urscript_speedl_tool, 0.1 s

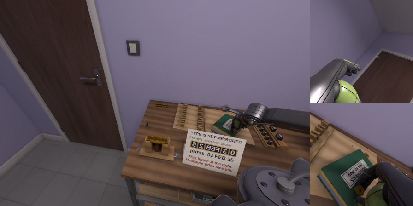R 421 504 451, 0 100 -1, 51 1 86, 15, tips 13 32 123, 24 62 124, 6 61 124, -10 40 63, -21 39 57. L -492 81 -24, 14 -13 98, 92 38 -8, 96, tips 15 12 123, 21 -106 124, 4 -106 125, -13 -107 122, -28 -104 102. Base. Head -33 36. Camera 574, 0 59 81, 100 0 0

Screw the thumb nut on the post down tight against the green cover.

speedl(in_tool([0.002, -0.001, -0.004, -0.01, 0.00, 2.07]), a=5) # right
rq_move(255) # right
set_thumb([0.003, -0.010, 0.011]) # right
set_index([0.000, 0.000, 0.000]) # right
set_middle([0.000, 0.000, 0.000]) # right
set_ring([0.000, 0.000, 0.000]) # right
set_little([0.000, 0.000, 0.000]) # right
speedl(in_tool([0.000, 0.000, 0.000, 0.00, 0.00, 0.00]), a=5) # left
rq_move(0) # left
set_thumb([0.000, 0.000, 0.000]) # left
set_index([0.000, 0.000, 0.000]) # left
set_middle([0.000, 0.000, 0.000]) # left
set_ring([0.000, 0.000, 0.000]) # left
set_little([0.000, 0.000, 0.000]) # left
set_base([0.000, 0.000, 0.00])
set_head([0.00, 0.00])
